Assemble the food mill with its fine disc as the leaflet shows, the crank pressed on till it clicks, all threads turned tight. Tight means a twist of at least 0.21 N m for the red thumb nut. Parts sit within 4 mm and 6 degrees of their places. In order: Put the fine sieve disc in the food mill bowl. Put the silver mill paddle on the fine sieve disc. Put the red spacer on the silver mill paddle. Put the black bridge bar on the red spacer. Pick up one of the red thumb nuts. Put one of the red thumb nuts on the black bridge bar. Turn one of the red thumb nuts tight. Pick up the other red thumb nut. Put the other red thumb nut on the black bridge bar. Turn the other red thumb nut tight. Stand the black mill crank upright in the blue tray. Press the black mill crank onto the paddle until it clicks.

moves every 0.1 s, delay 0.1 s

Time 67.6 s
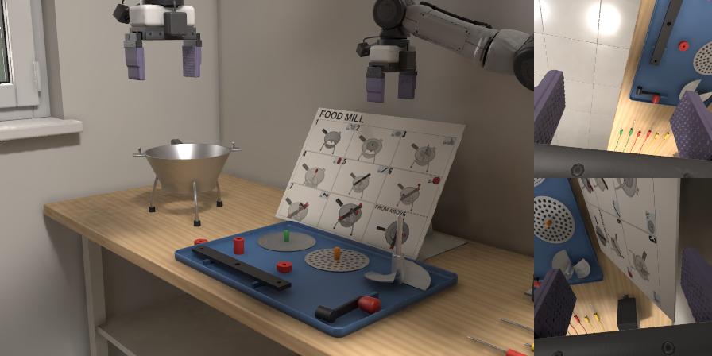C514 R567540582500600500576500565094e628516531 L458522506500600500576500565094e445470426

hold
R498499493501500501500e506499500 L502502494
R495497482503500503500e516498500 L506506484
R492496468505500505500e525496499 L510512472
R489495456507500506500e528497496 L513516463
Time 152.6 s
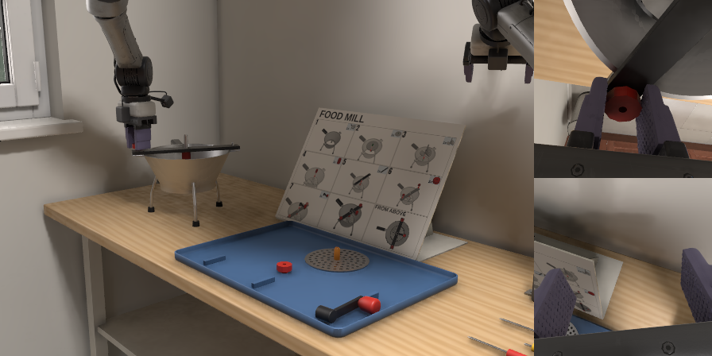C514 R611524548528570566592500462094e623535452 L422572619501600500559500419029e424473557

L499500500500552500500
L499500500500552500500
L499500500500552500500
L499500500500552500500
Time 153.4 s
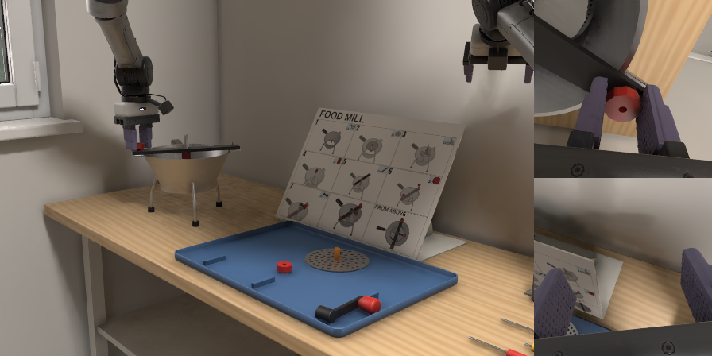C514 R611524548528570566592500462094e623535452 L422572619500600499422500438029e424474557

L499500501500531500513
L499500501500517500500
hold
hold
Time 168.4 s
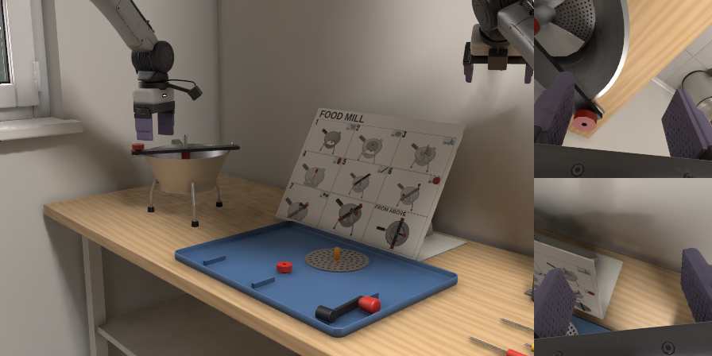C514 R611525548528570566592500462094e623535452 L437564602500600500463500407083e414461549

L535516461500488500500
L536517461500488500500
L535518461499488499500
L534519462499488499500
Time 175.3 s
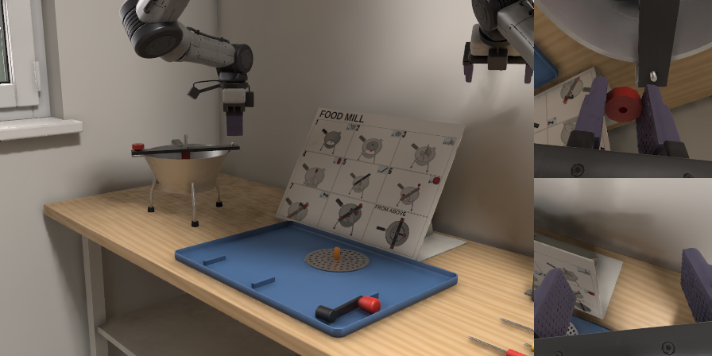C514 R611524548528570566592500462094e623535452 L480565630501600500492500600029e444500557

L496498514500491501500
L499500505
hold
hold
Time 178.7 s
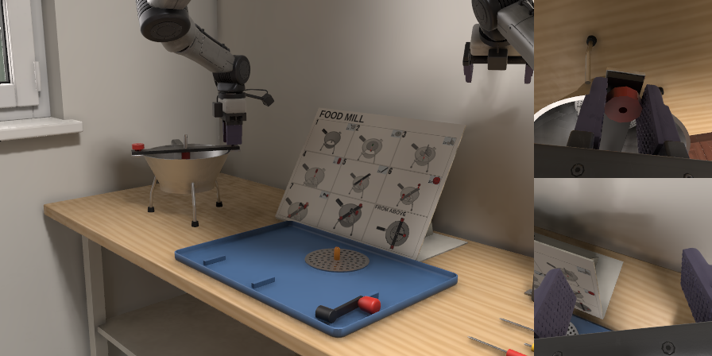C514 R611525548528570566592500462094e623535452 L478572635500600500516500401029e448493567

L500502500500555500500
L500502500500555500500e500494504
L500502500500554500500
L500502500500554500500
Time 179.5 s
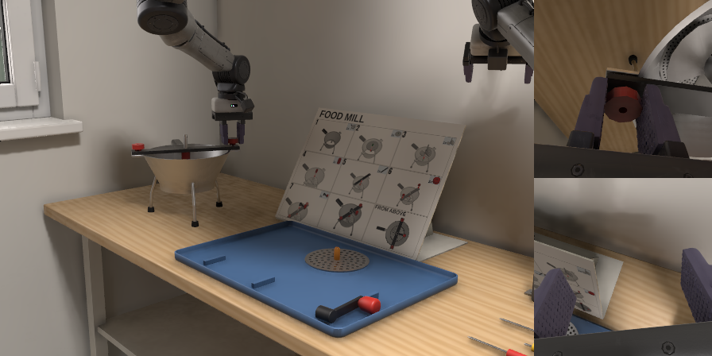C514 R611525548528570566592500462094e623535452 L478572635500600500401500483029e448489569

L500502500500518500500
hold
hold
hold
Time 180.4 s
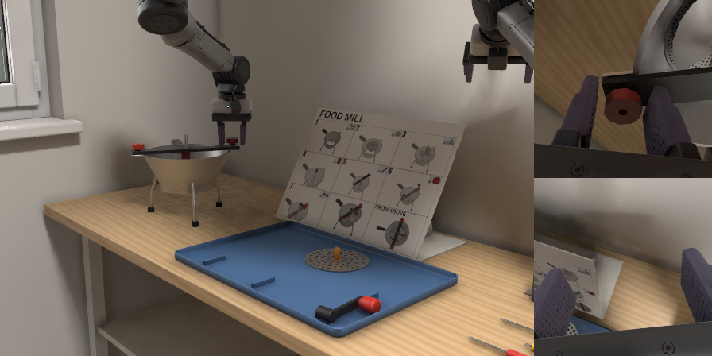C514 R611524548528570566592500462094e623535452 L478573635500600500400500502042e448489569

L500500500500448500500e500501500
L500500500500447500500
L500500500500447500500
L500500499500447500500
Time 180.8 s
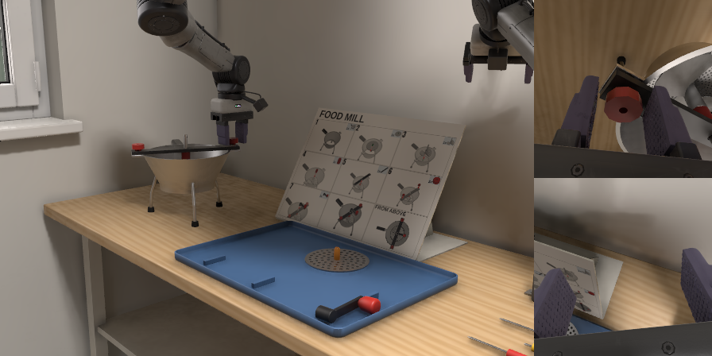C514 R611524548528570566592500462094e623535452 L478572636500600500426500432042e448490569

L500500500500447500500
L500499500500447500500
L500500500500447500500
L500500500500447500500
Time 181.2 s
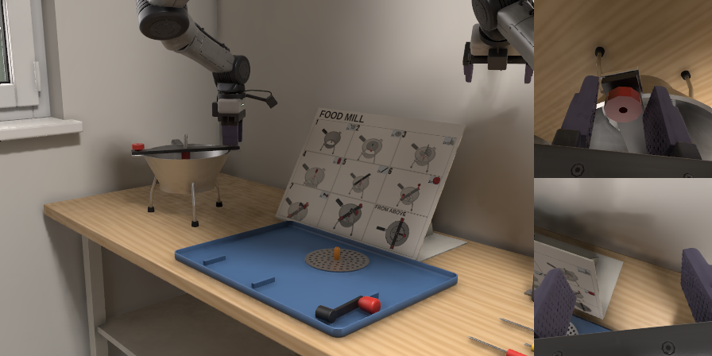C514 R611524548528570566592500462094e623535452 L478572635500600500495500400042e448492567

L500500500499447500500e501502499
L500500500499447500500
L500499500500447500500
L500500500500447500500
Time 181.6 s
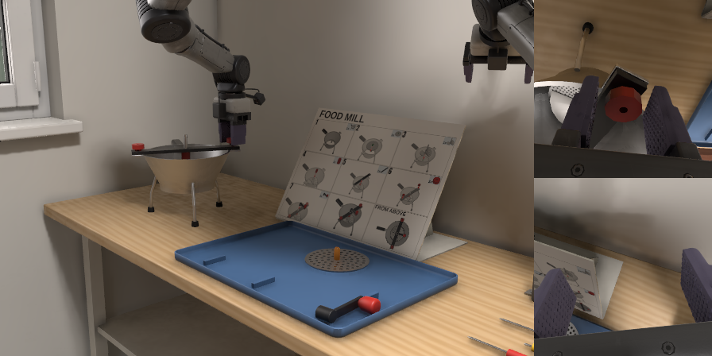C514 R611525548528570566592500462094e623535452 L478572635500600500567500426042e449493567

L500500500500447500500
L500500500500447500500
L500500500500447500500
L500500500500447500500e502503498
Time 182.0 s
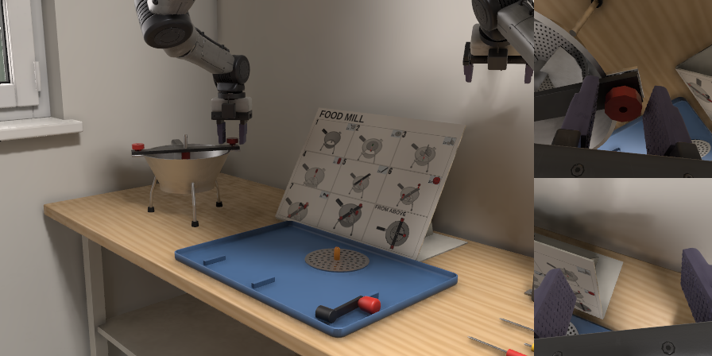C514 R611524548528570566592500462094e623535452 L478572635500600500600500494042e449496565

L500500500500447500500
L500500500500447500500
L501500500500447500500
L500499500500447500500
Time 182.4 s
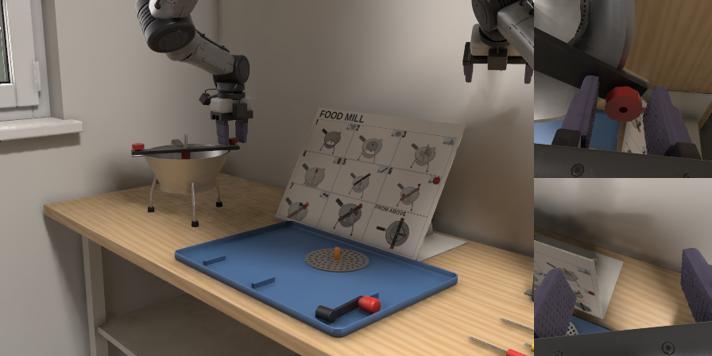C514 R611525548528570566592500462094e623535452 L479572635500600500575500566042e450498564

L499499500500447500500
L500500500500447500500
L501500500500447500500e503505498
L500500500500447500500
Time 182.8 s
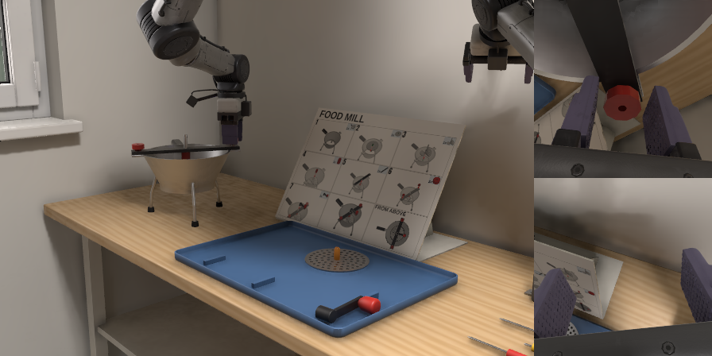C514 R611525548528570566592500462094e623535452 L478572635500600500507500600042e452501562

L500499500500447500500
L501500500500449500500
L500500500500458500500
L499500500500469500500
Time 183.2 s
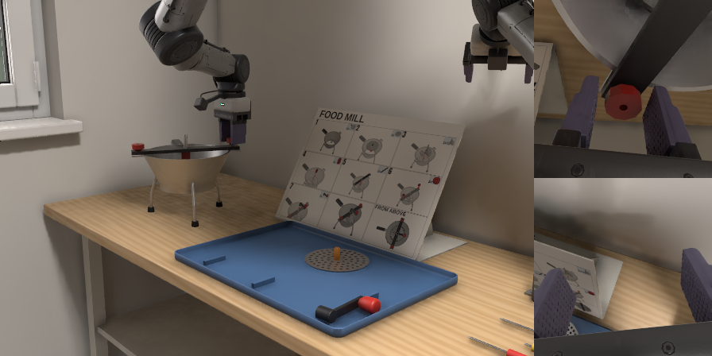C514 R611524548528570566592500462094e623535452 L479572635500600500437500578042e453504561

L500500500500483500500
hold
hold
L499500500500501501474
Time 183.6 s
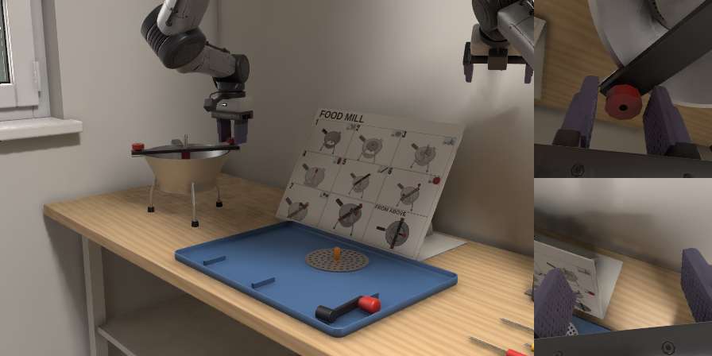C514 R611524548528570566592500462094e623535452 L479572635500600500422500563042e454505560

hold
L500499500500500500500
hold
L500500500
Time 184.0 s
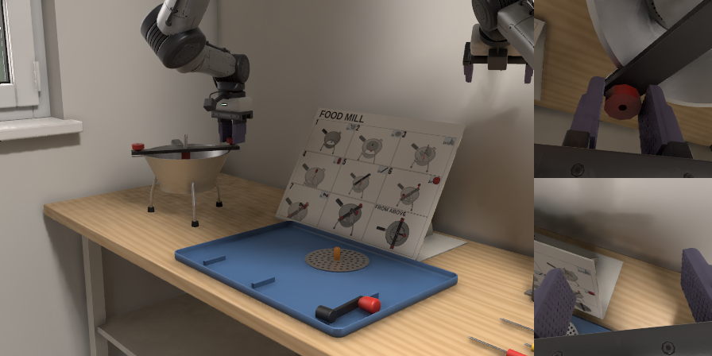C514 R611524548528570566592500462094e623535452 L478571635500600500422500563030e454505560

hold
L500500500500504500500
L500500500500522500500e496495503
L500501500500542500500
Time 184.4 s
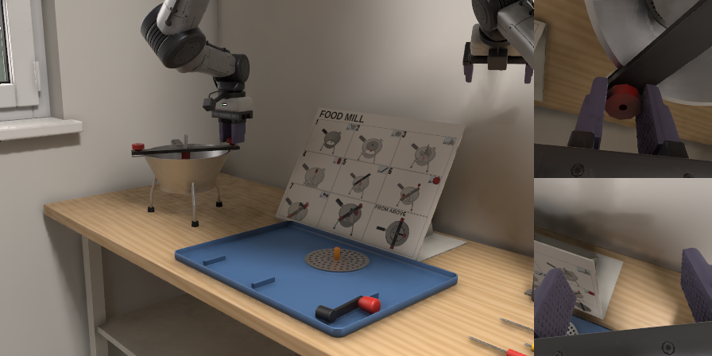C514 R611525548528570566592500462094e623535452 L478571635500600500426500567029e454505560

L500501500500552500500
L500501500500554500500
L500501500500554500500
L500501500500554500500
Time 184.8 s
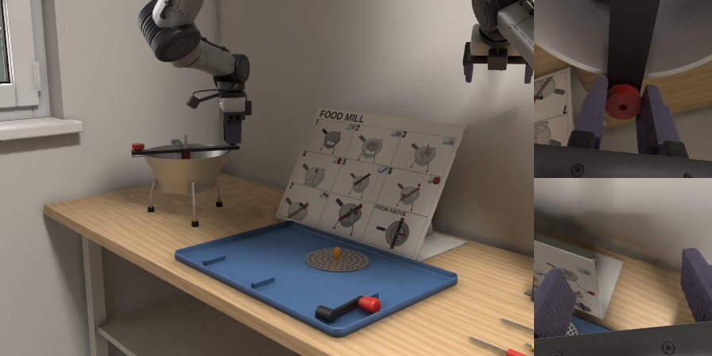C514 R611525548528570566592500462094e623535452 L478571635500600500492500600029e452502561

L500501500500554500500e495491505
L500501500500553500500
L500501500500554500500
L500501500500554500500
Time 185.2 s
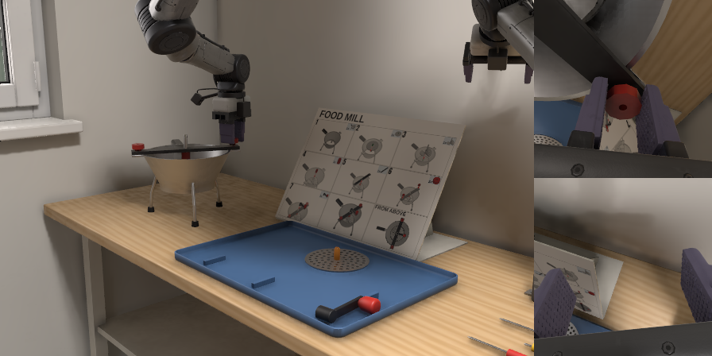C514 R611525548528570566592500462094e623535452 L478571635500600500565500576029e450499563

L500501500500554500500
L500501500500554500500
L500501500500554500500
L500501500500554500500
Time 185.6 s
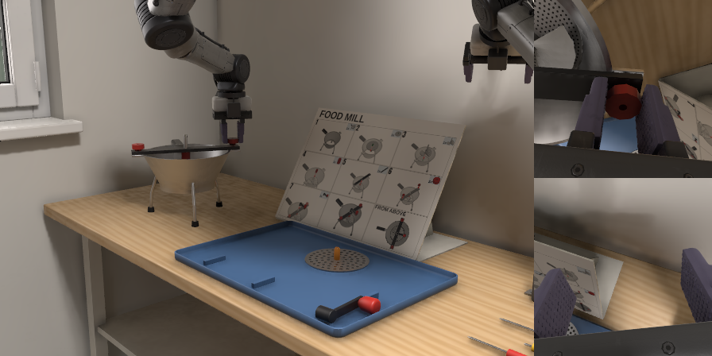C514 R611525548528570566592500462094e623535452 L478571635500600500600500507029e449496565

L500501500500554500500e498492504
L500501500500554500500
L500501500500554500500
L500501500500554500500
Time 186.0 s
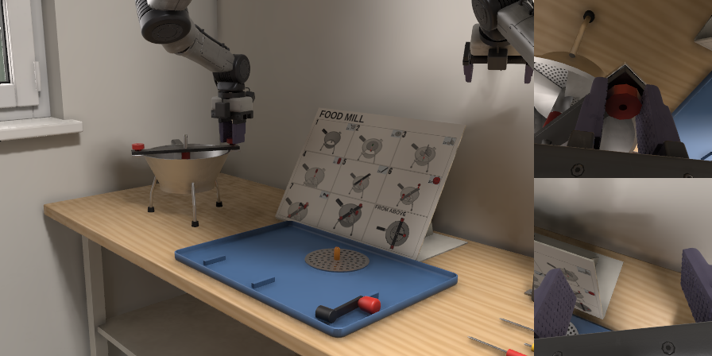C514 R611524548528570566592500462094e623535452 L478571635500600500575500434029e449494566

L500501500500554500500
L500501500500554500500
L500501500500554500500
L500501500500554500500
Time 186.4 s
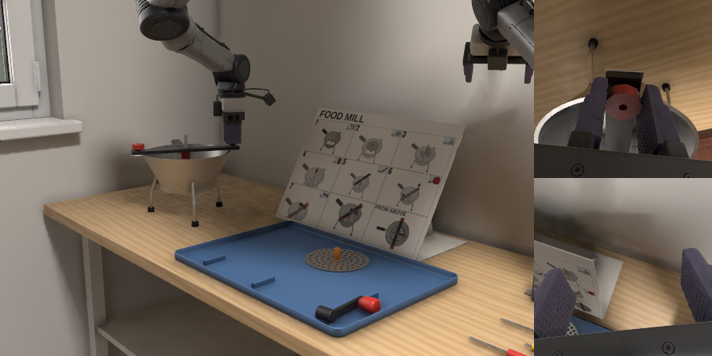C514 R611525548528570566592500462094e623535452 L478571635500600500505500400029e448492567

L500501500500554500500
L500501500500554500500
L500501500500554500500e499494504
L500501500500554500500
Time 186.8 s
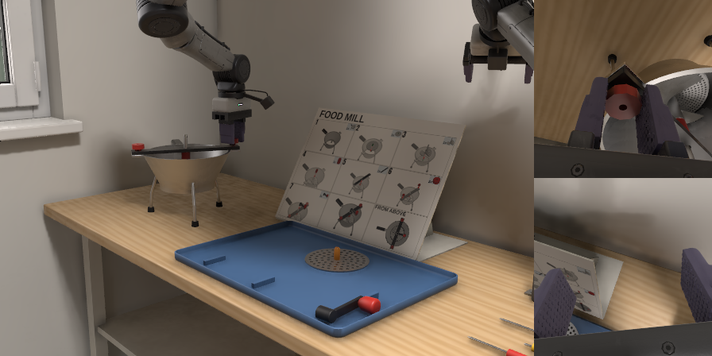C514 R611525548528570566592500462094e623535452 L478572635500600500433500426029e448491568

L500501500500554500500
L500501500500552500500
L500501500500543500500
L500501500500531500514
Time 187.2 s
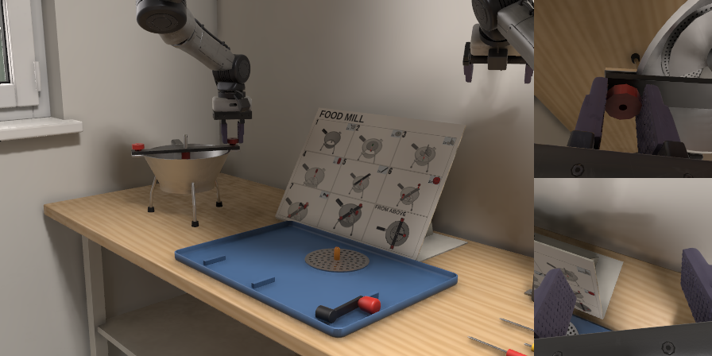C514 R611524548528570566592500462094e623535452 L478572635500600500400500493029e448489569

L500501500500517500500
hold
hold
hold
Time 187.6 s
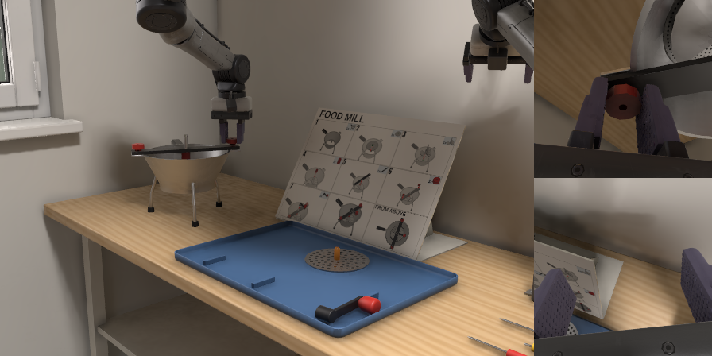C514 R611524548528570566592500462094e623535452 L478572635500600500401500515033e448488569

hold
hold
hold
L500500500500478500500
L500500500500457500500
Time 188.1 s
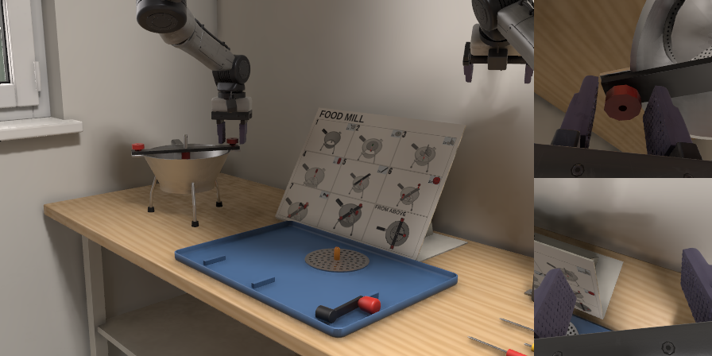C514 R611524548528570566592500462094e623535452 L478572635500600500401500511043e448488569

L500500500500448500500
L501500500500447500500e501501499
L500500500500447500500
L500500500500447500500
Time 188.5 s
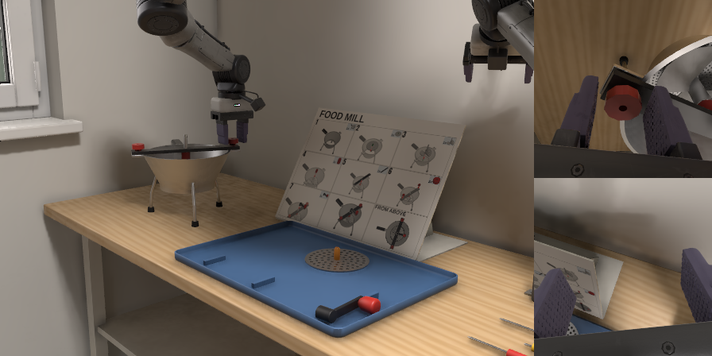C514 R611524548528570566592500462094e623535452 L478572635500600500420500440043e448490569

L500500499500447500500
L500500500500447500500
L500500501500447500500
L500500500500447500500
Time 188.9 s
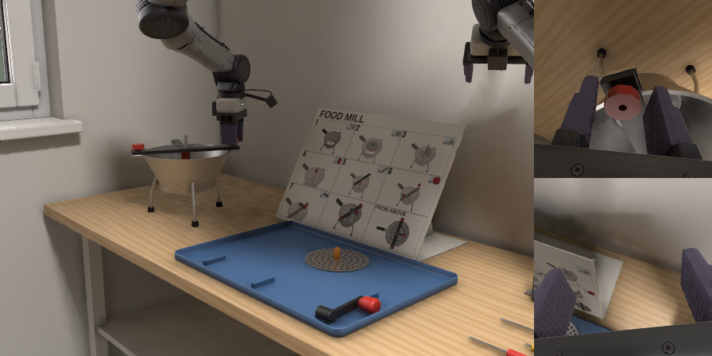C514 R611525548528570566592500462094e623535452 L478572635500600500486500401043e448491568

L500500500500447500500e500502499
L500500500500447500500
L500500500500447500500
L500500499500447500500
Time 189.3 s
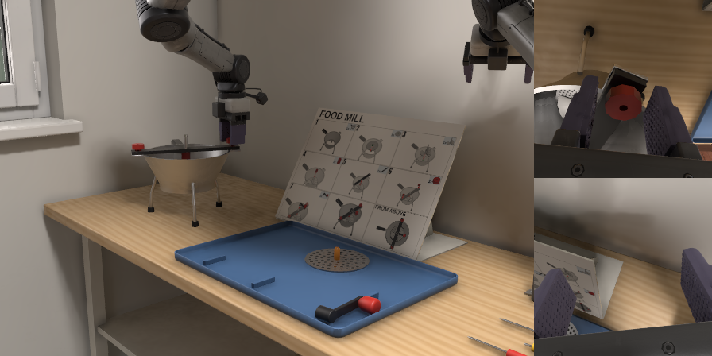C514 R611524548528570566592500462094e623535452 L478572635500600500560500420043e448493567

L500500500500447500500
L500500501500447500500
L500501500500447500500
L500500499500447500500e501503498
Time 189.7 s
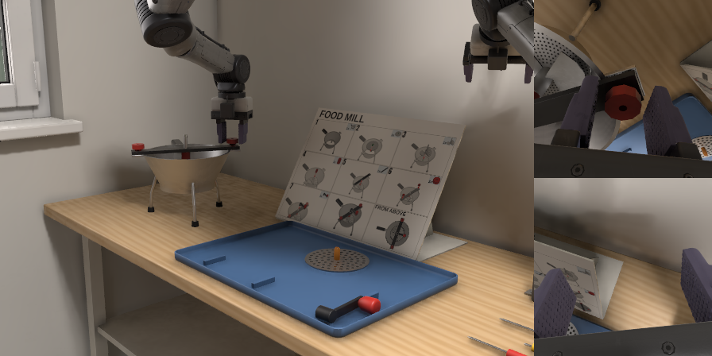C514 R611524548528570566592500462094e623535452 L478572635500600500599500485043e449495565

L500500500500447500500
L500500501500447500500
L500501499500447500500
L500500499500447500500
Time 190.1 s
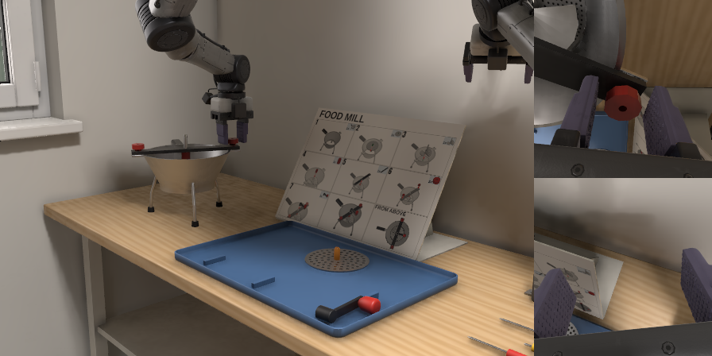C514 R611525548528570566592500462094e623535452 L478572635500600500581500559043e450497564

L500500500500447500500
L500500501500447500500e503505498
L500500500500447500500
L500499500500447500500
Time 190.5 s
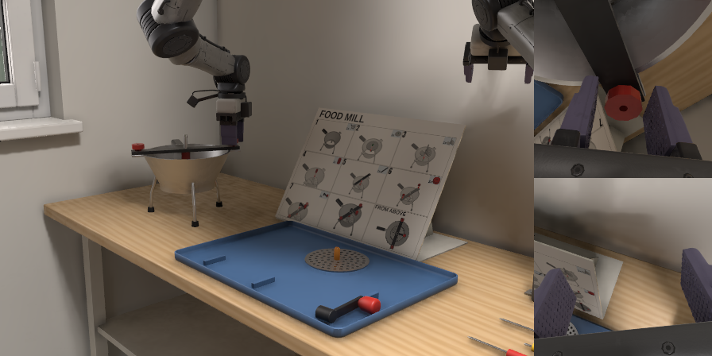C514 R611525548528570566592500462094e623535452 L478572635500600500516500599043e451500563

L500500499500447500500
L500500500500449500500
L500500500500458500500
L500501500500469500500e502502499
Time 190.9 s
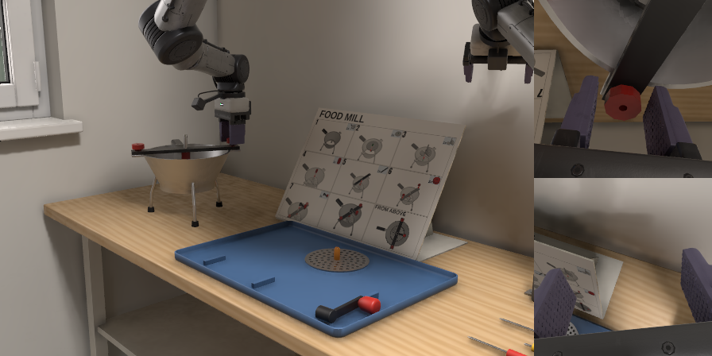C514 R611524548528570566592500462094e623535452 L478572635500600500444500583043e453503561

L500501500500484501500
hold
L501500500500499500500
L500500500500500500474
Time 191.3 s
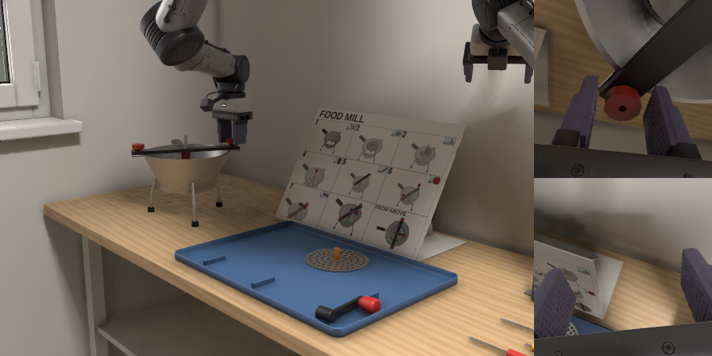C514 R611524548528570566592500462094e623535452 L478572635500600500428500570043e454504561

hold
hold
hold
hold
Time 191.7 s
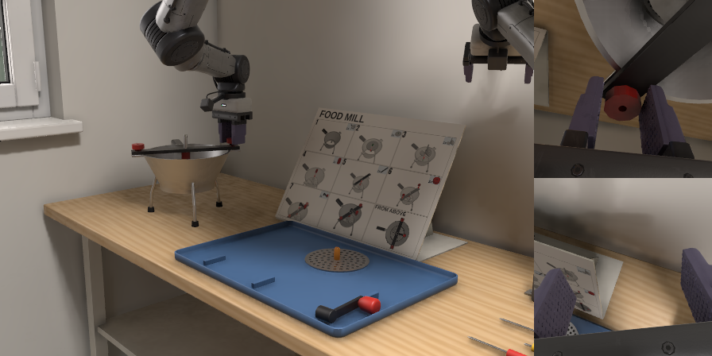C514 R611525548528570566592500462094e623535452 L478572635500600500428500570030e454504561

hold
L500500500500503500500
L500500500500521500500
L500500500500542500500
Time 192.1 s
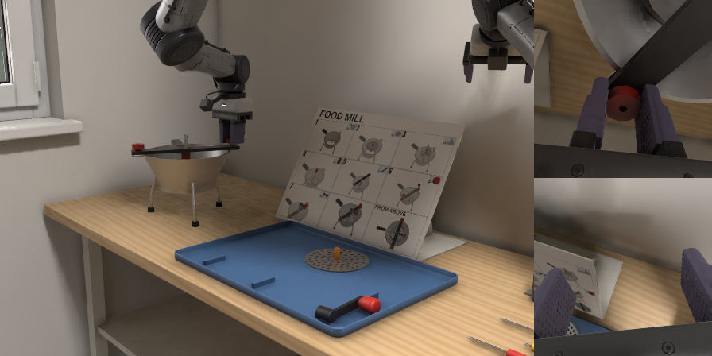C514 R611525548528570566592500462094e623535452 L478572635500600500432500573027e454504561

L500500500500552500500
L500500500500553499500
L500500500500553499500
L500500500500553500500
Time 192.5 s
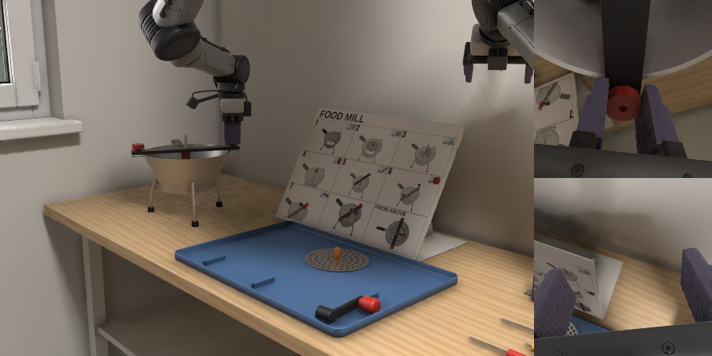C514 R611524548528570566592500462094e623535452 L478572635500600500500500600027e452501562

L500500500500553500500e495491505
L500500500500553500500
L500500500500553500500
L500500500500553500500
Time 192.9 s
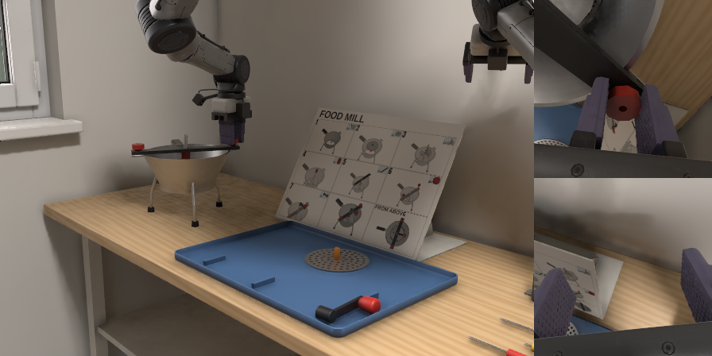C514 R611525548528570566592500462094e623535452 L478572635500600500570500572027e450498564

L500500500500553500500
L500500500500553500500
L500500499500553500500
L500500499500553500500
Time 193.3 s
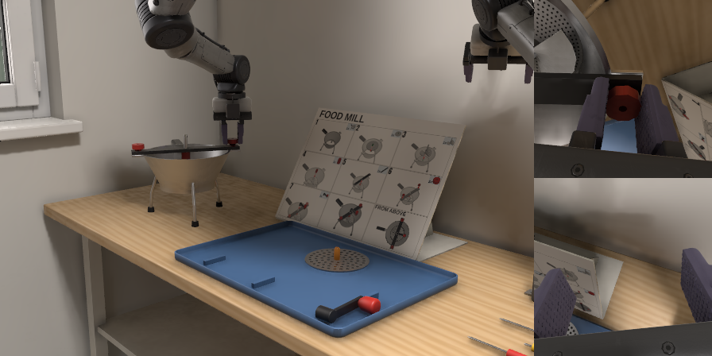C514 R611524548528570566592500462094e623535452 L478572635500600500600500502027e450496565

L500500499500553500500
L500500500500553500500e498492505
L500500500500553500500
L500500500500553500500
